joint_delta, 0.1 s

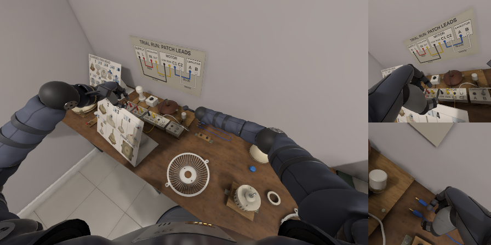R joints 60 17 -83 64 26 -70 90, 664 -117 72, 2 4 -100, 88 -48 0, 14, tips 15 26 125, 15 68 126, 7 43 74, -10 40 66, -21 40 59. L joints 36 61 -22 127 49 -70 49, 532 251 370, 28 -23 -93, -96 2 -29, 14, tips 15 -26 124, 15 -67 126, 6 -43 74, -10 -41 66, -21 -39 59. Torso joints 805. Base. Head 0 50. Camera 128 1 712, 64 0 -77, 0 -100 0

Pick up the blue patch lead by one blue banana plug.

R484465500434485522509501t500500500i500500500m500500500r500500500l500500499 L500500500500500500500499t500500500i500500500m500500500r500500500l501500499 B500500500 E500500
